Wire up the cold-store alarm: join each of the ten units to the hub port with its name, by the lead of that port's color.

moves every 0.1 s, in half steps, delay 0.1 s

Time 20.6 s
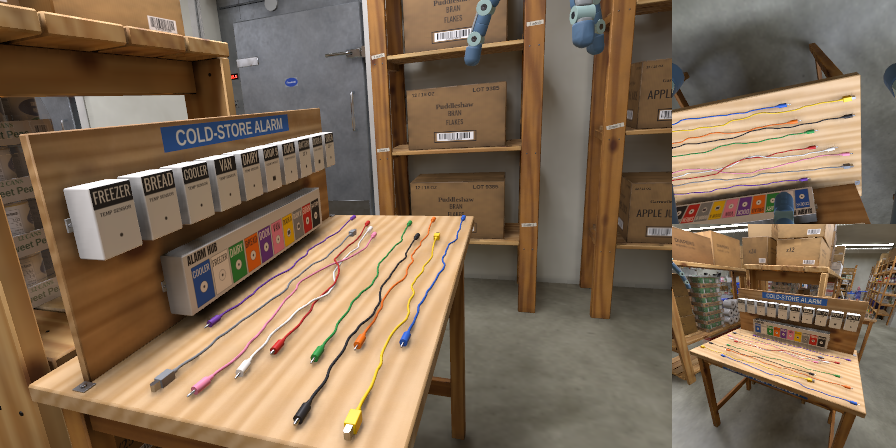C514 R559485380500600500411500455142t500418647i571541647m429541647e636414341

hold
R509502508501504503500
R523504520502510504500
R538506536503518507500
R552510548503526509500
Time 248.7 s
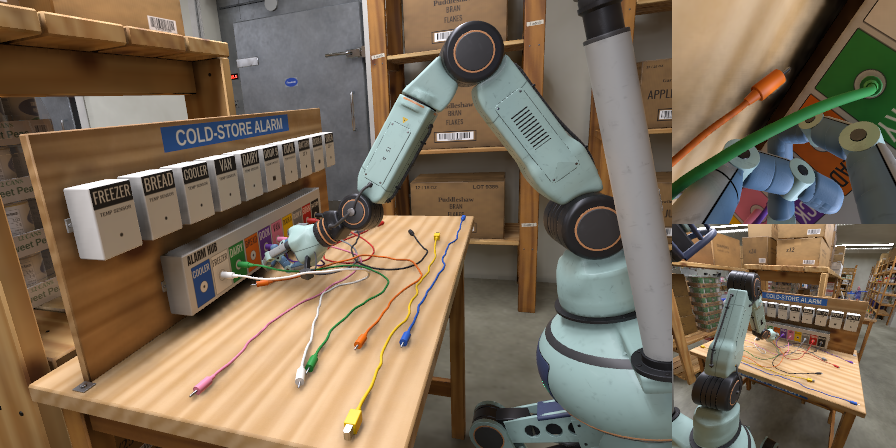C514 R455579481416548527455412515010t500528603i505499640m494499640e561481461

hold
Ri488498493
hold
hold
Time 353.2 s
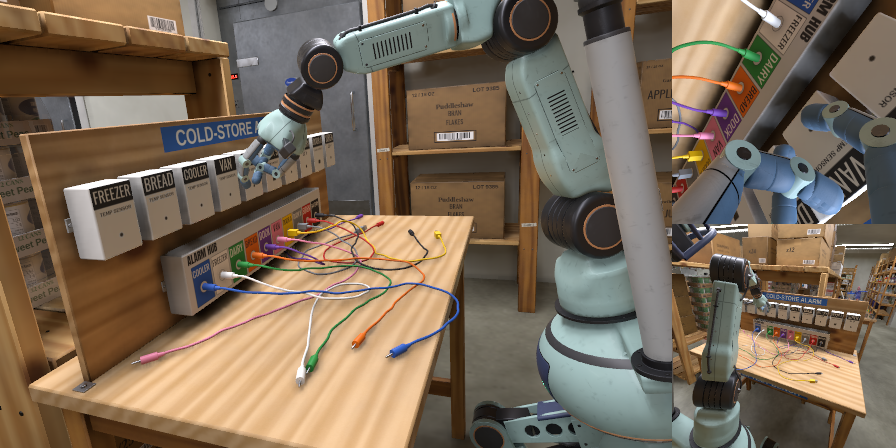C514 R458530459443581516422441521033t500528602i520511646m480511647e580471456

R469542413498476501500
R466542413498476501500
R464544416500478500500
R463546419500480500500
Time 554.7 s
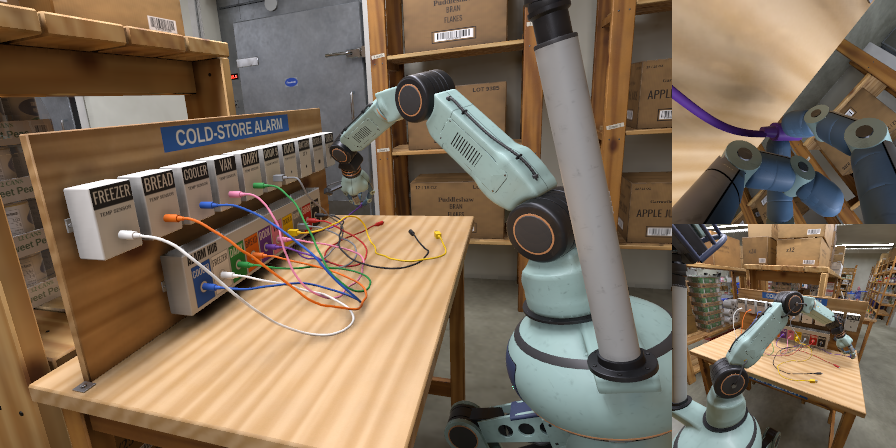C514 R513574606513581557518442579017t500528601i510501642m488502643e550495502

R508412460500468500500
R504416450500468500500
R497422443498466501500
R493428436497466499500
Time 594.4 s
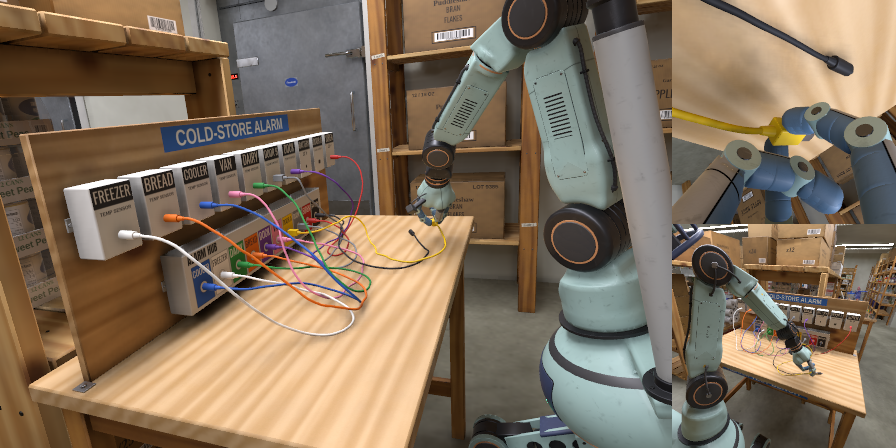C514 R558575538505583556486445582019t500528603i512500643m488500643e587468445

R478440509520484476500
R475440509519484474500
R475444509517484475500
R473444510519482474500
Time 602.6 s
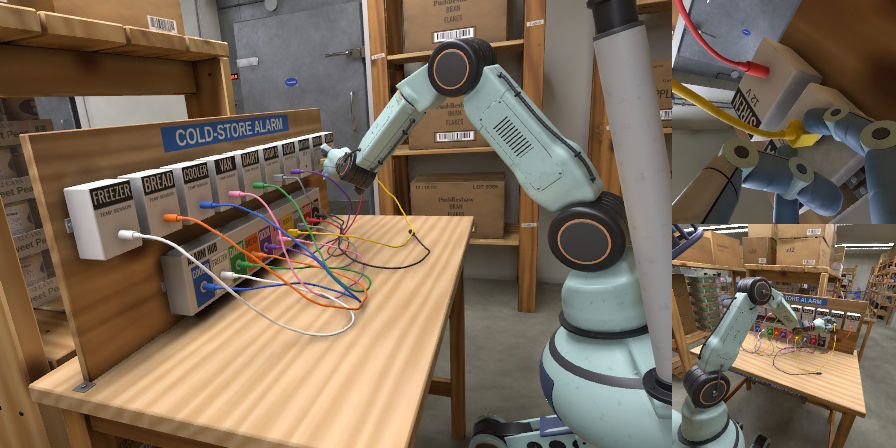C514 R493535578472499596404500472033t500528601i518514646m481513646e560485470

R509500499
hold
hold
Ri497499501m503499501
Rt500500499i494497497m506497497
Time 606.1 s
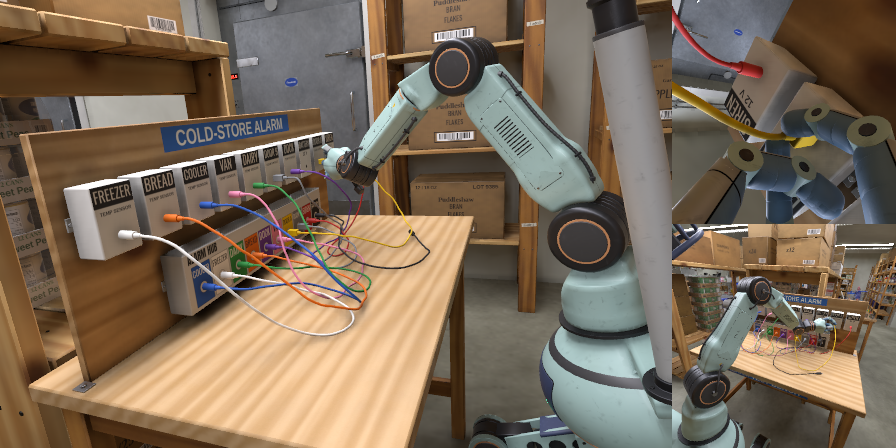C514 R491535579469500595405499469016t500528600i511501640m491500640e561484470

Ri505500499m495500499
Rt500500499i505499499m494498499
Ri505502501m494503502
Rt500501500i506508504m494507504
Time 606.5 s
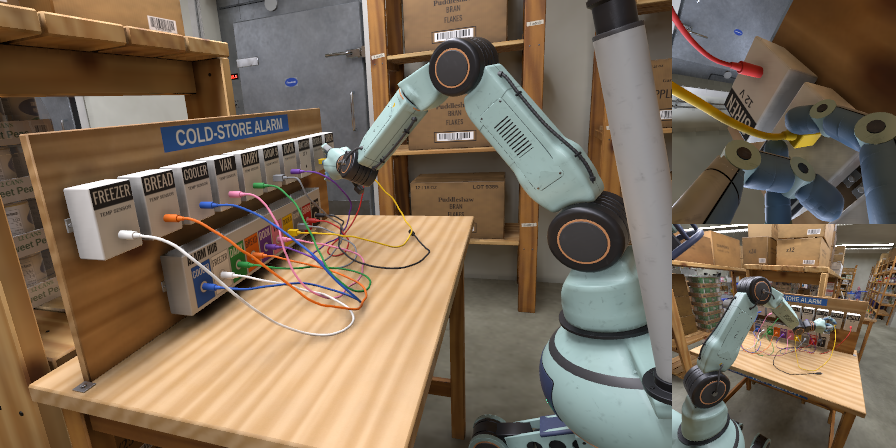C514 R491535579469500595405499469022t500527598i516501640m486500639e561484470

Rt500500501i502508503m497508503
Rt500500502i500506503m499506503
Rt500500502
Ri499501502
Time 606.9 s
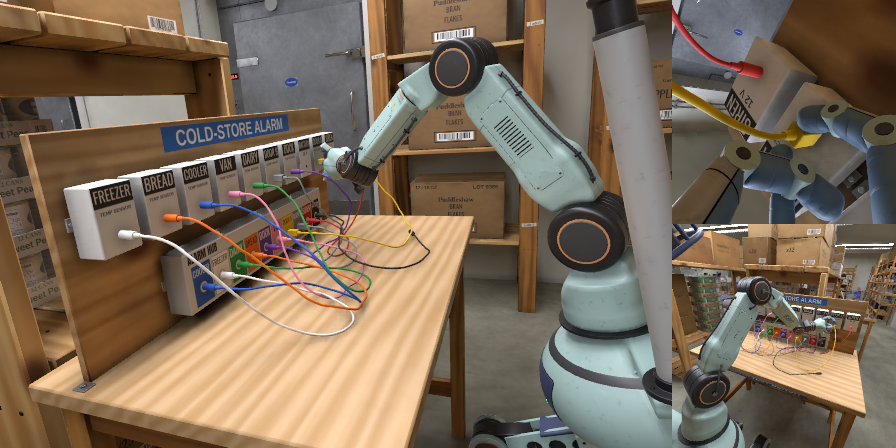C514 R491535579469500595405499469029t500527599i518509643m483509642e561484470

Rt500500498i500501502m500501502
Rt500499499i501501502
Rt500499499i502502502m499501502
Rt500499499m498501502
R501500487t500502504m498501502
R503500467t500502504
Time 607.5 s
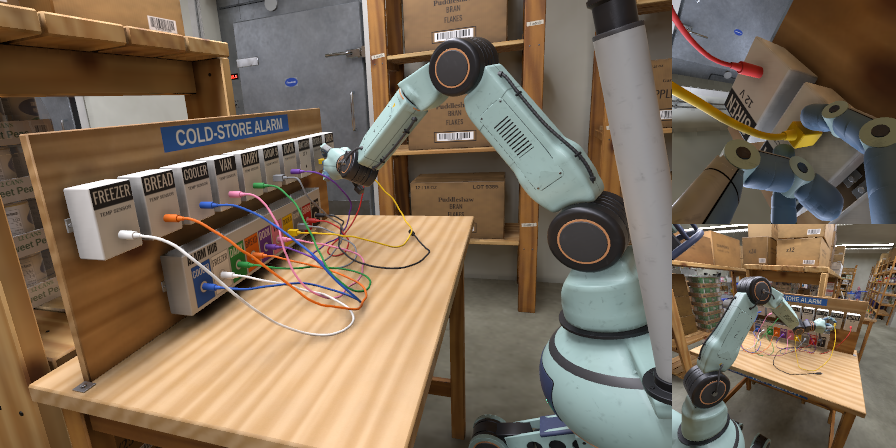C514 R491535579469500595405499469031t500526598i520511646m481511646e561484470

R512496452498502501500
R529492444494506506500
R545492443489510512500
R555492449484514520500
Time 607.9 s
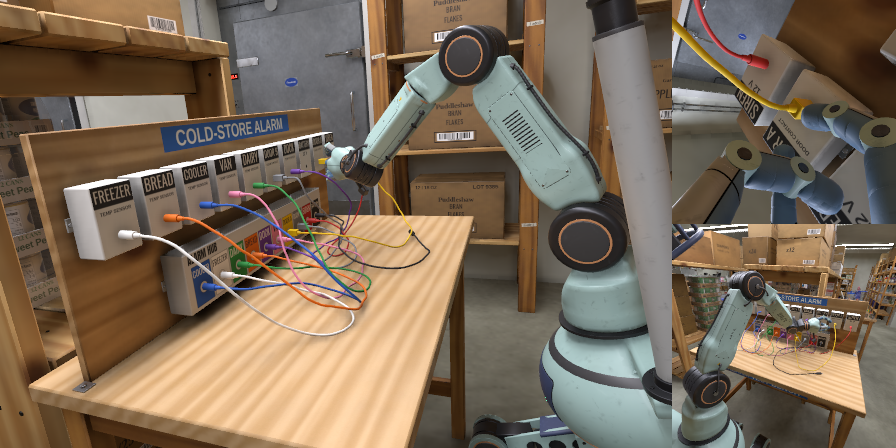C514 R496534568472502596404495472034t500529602i520511647m480511647e564480464

R559494458479516523500
R561496462477516524500
R566500466479518523500
R566504470479518523500
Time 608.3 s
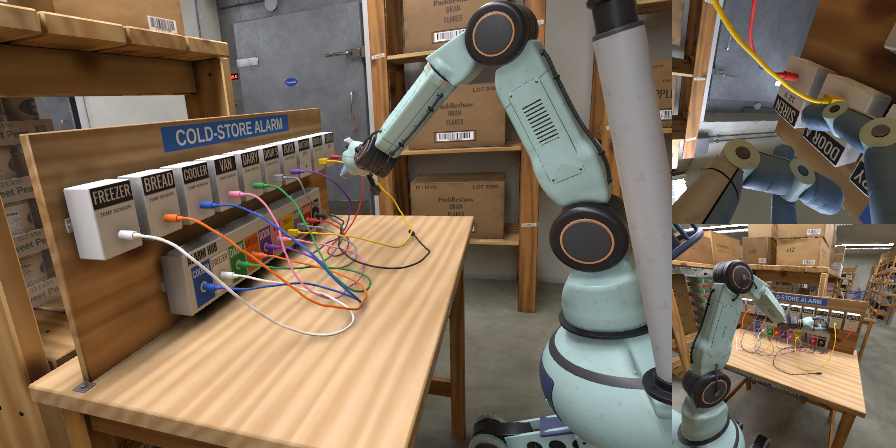C514 R509533559481512597404476484034t500529602i520511647m480511647e574474455

R567508475479518523500
R566510477480518524500
R568512481480518524500
R568516483479516523500
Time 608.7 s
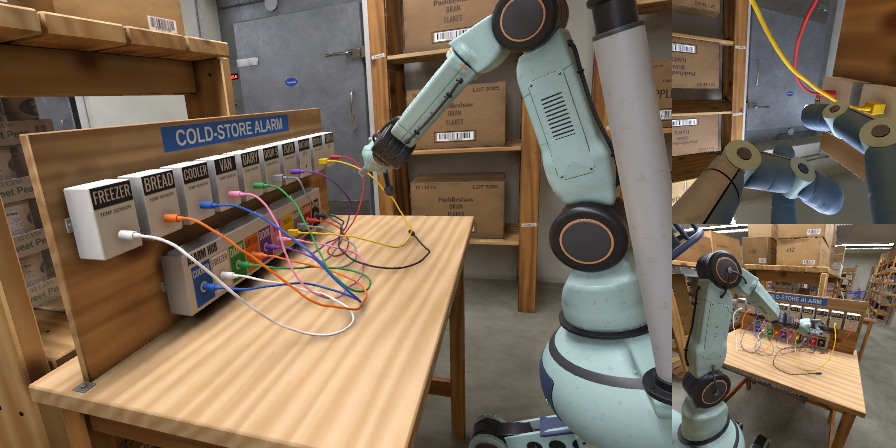C514 R524536553490524596409458502034t500529602i520511647m480511647e583469448

R564518486479516523500
R564522488479518523500
R563526491479518523500
R560528493479516523500
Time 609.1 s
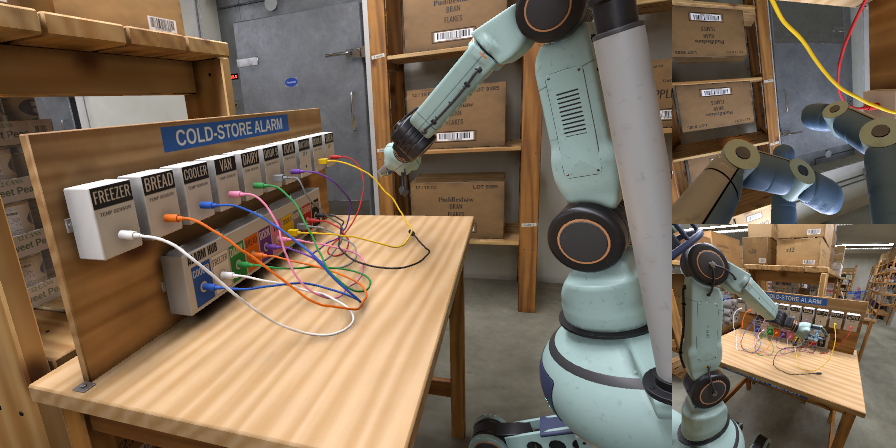C514 R538540550496538593419444519034t500529602i520511647m480511647e590467442

R556530495479516523500
R552534496479516523500
R548536498479518523500
R545540500479518523500
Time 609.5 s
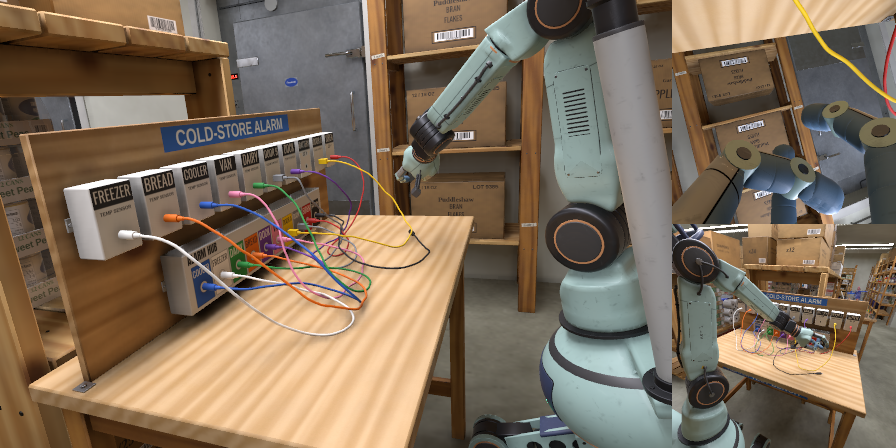C514 R550548549499551586433435537034t500529602i520511647m480511647e594466438

R539544502479516523500
R533546503479516523500
R528548503479516523500
R521550503479516523500
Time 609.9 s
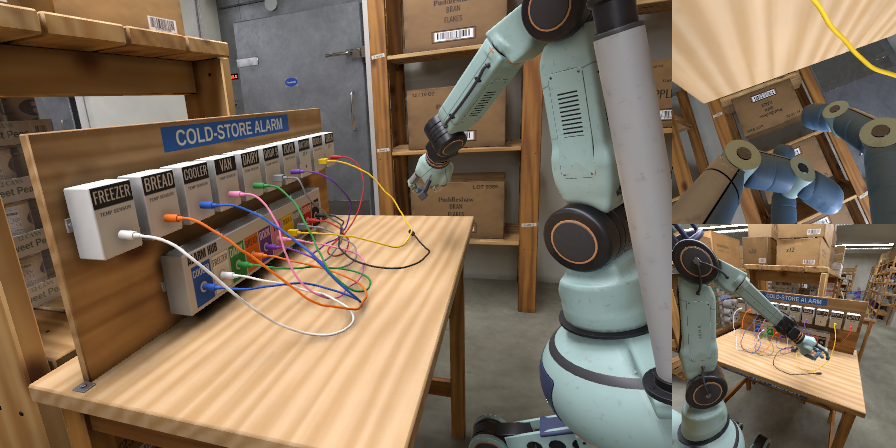C514 R558558549498564577451433555033t500528602i520511647m480511647e592467438

R515552505479516523500
R508554505479516523500
R499554506481516522500
R493550504482514521500
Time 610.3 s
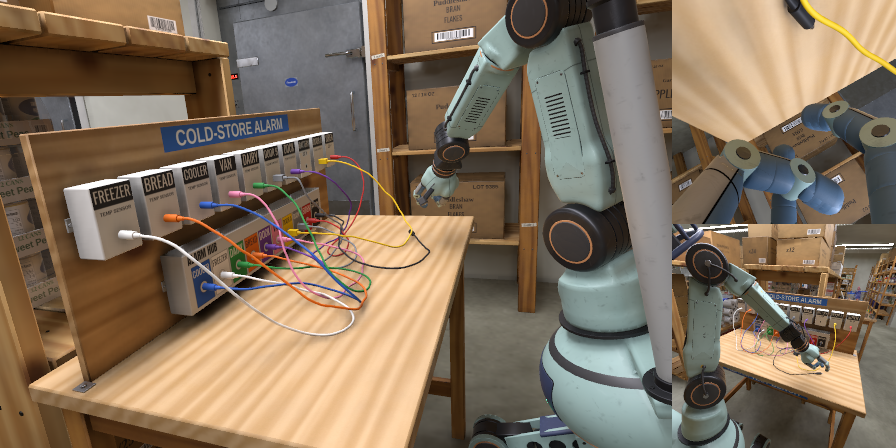C514 R561569550495575566470435570034t500529602i520511647m480511647e588468444

R489544502485512517500
R489536502489510512500
R488528500492506510500
R491520501494504506500
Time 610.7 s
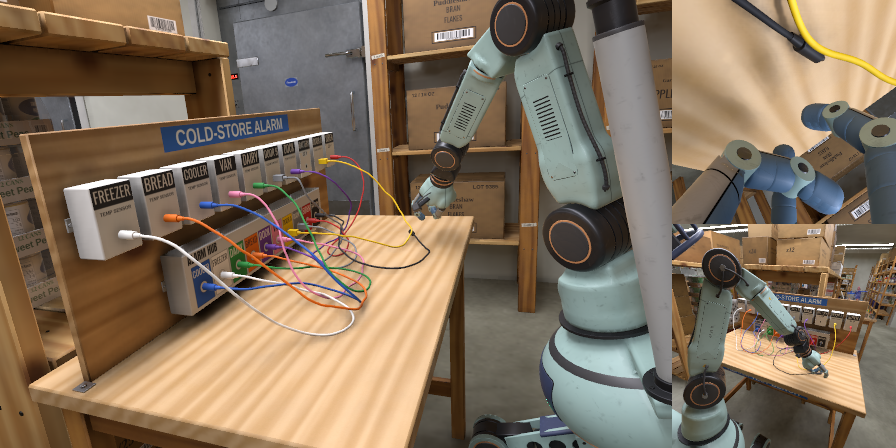C514 R559578550491580559483440578034t500529602i520511647m480511647e584469452

R494512499496502505500
hold
hold
R498500501
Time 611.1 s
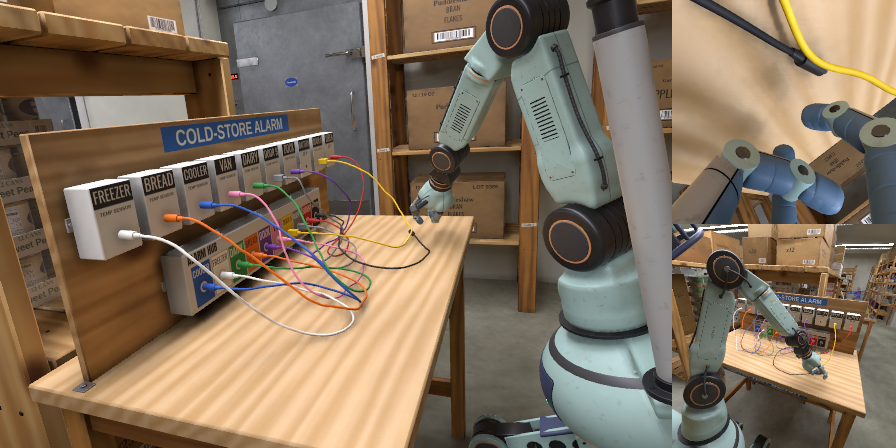C514 R558581550490581557486442580034t500529602i520511647m480511647e583470454

hold
hold
R493506497500502500500
R482512495500504500500
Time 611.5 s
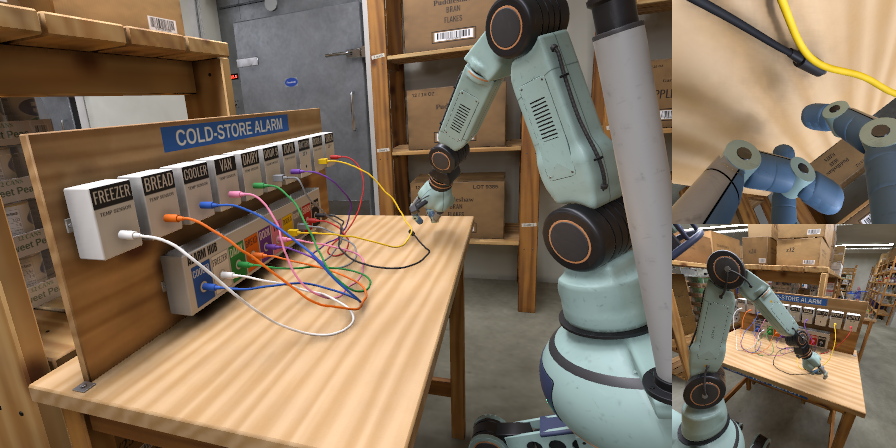C514 R557581550490581557486442580034t500529602i520511647m480511647e583470454

R475514494500506500500
R472510494500506500500
R471506495500506500500
R469504496500506500500
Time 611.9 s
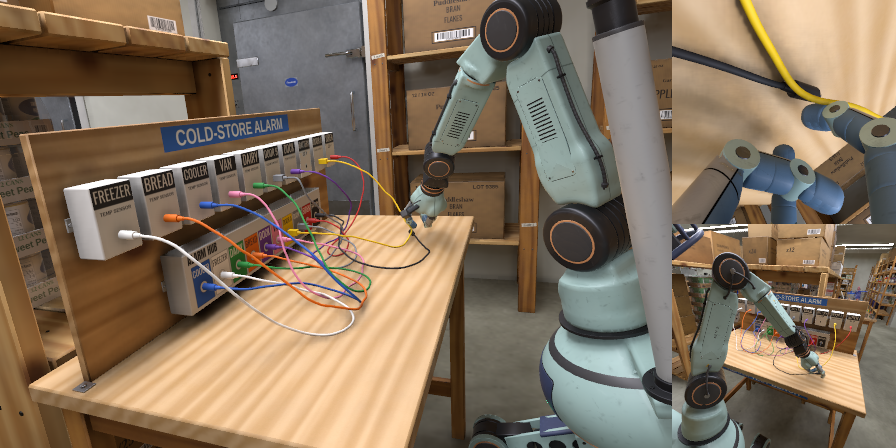C514 R552583549492581558489442581034t500529602i520511647m480511647e582471456

R471508495
R476510496
R485512498
R492514498
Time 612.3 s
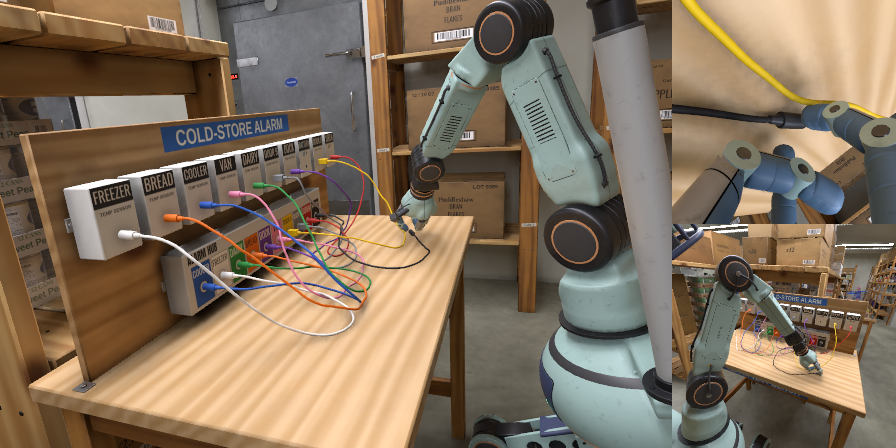C514 R546585548494581558491442581034t500529602i520511647m480511647e579472458

R497512499
R502506499
R503502501
hold
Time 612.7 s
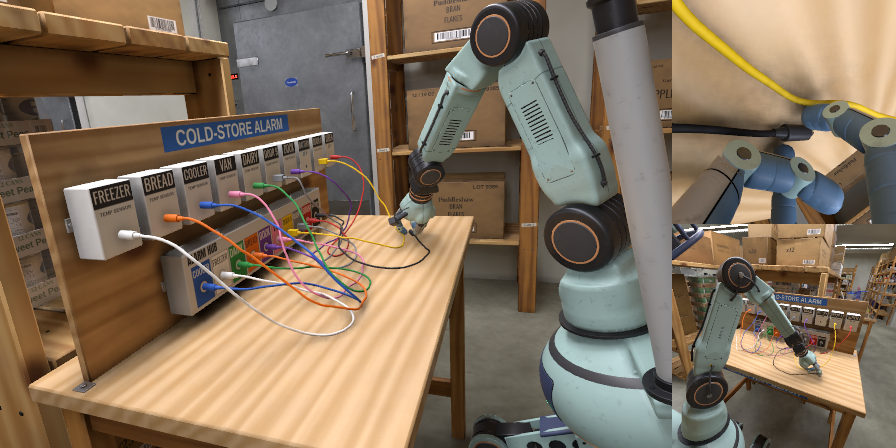C514 R546587548494581558491442581033t500528602i520511647m480511647e578473459

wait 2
Ri489494499m511494498
Ri483490491m517490491
Ri483490490m517490490
Ri483490489m517491489
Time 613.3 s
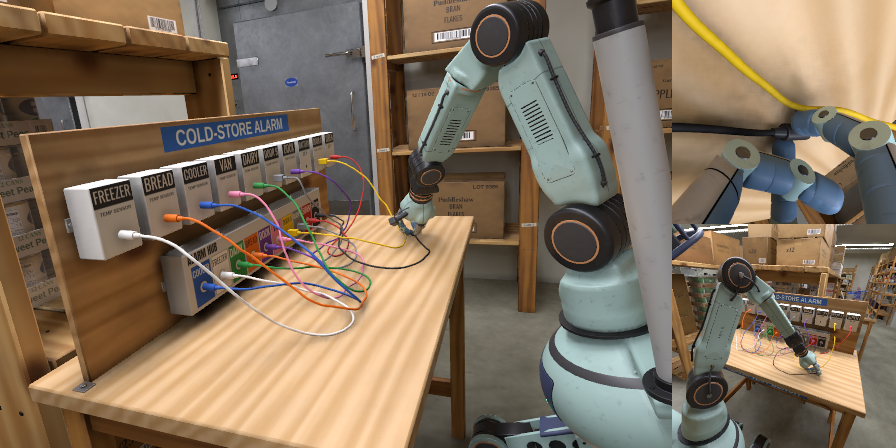C514 R546587548493581558491442581020t500529602i512506644m488505644e578473459

Ri483493488m518494488
Ri481496488m519497488
Ri481498488
Rt500500499m519499489
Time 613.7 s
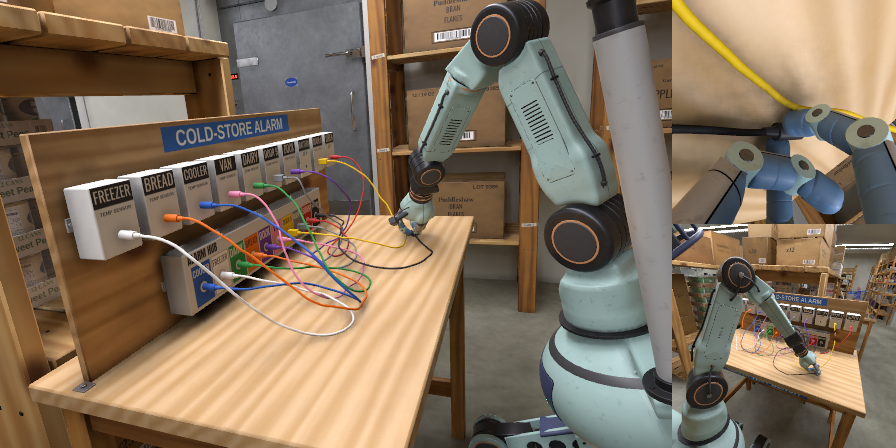C514 R546587548493581558491442581018t500528602i511502642m489501642e578473459

Rt500499498
Ri481498489
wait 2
R502486489
R508466479
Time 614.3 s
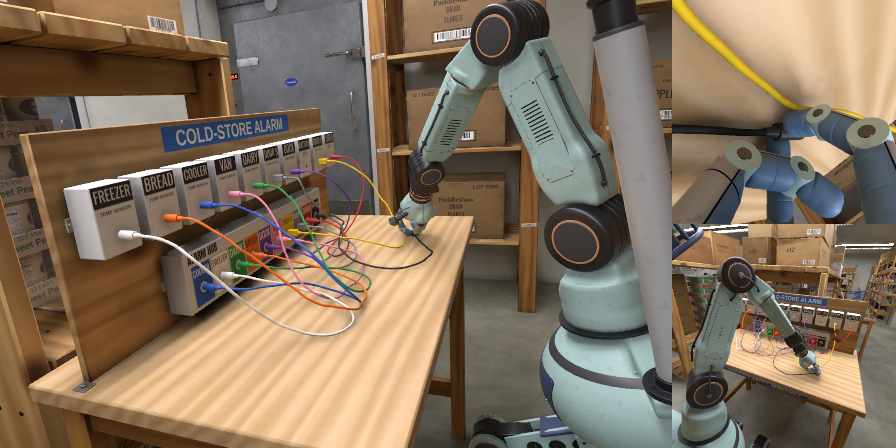C514 R546587548493581558491442581017t500528600i511502642m489501642e578473459

R510444470
R507430467
R501426468499494498500
R494432475499488498500
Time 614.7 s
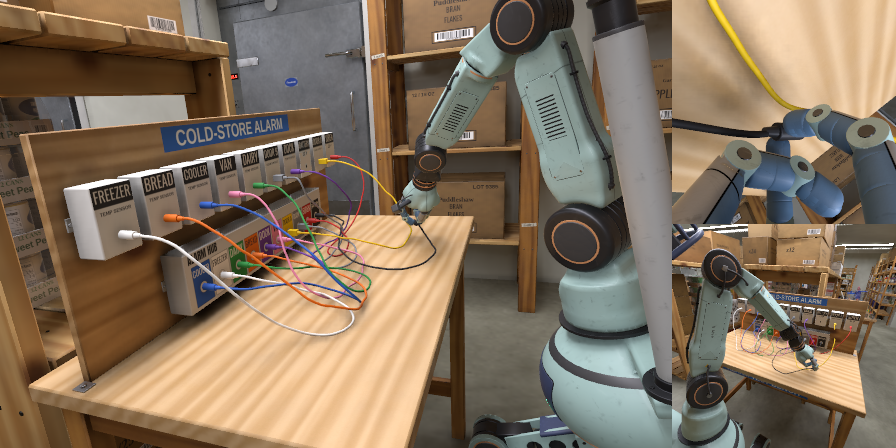C514 R547576542493581558491442581017t500527601i511502642m489501642e585469448

R488438484498482501500
R483442492498480501500
R476440496500476500500
R469440500500474500500
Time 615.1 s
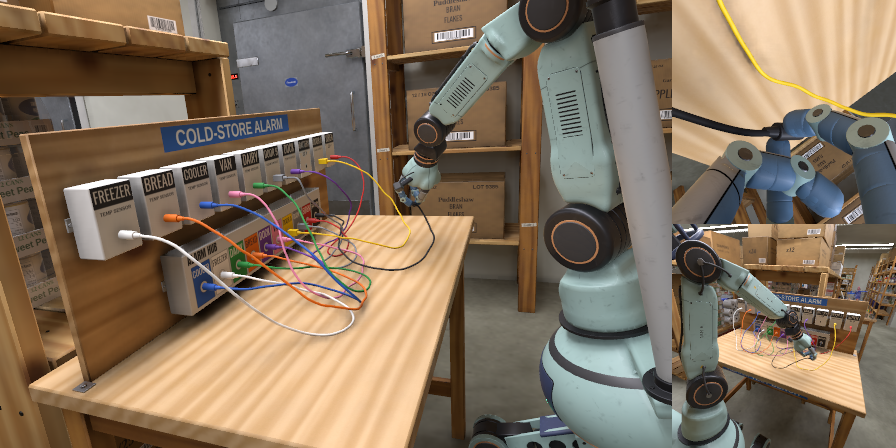C514 R545562538486582556481442579017t500528600i511502642m489501642e592467438

R459436507500470500500
R447430514499466498500
R437432523499464498500
R428436529500464500500
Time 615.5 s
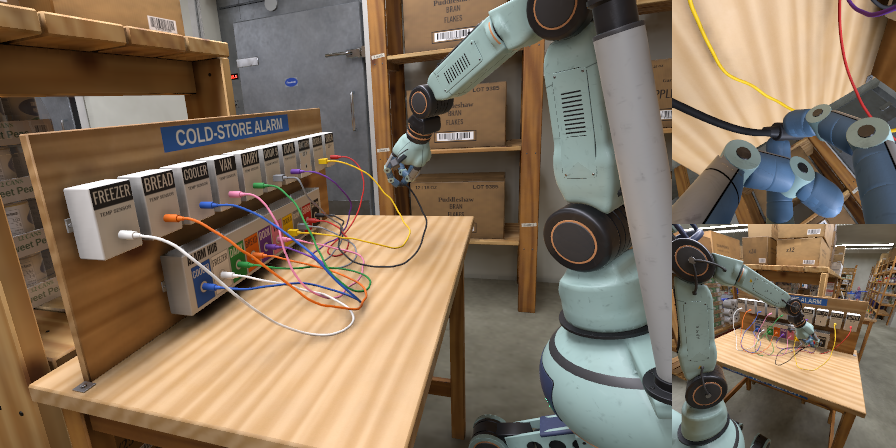C514 R536547539475582552464443573017t500528600i511502642m489501642e593467436

R424444536500464500500
R423450539500464500500
R419458544501462502500
R419464544501462502500
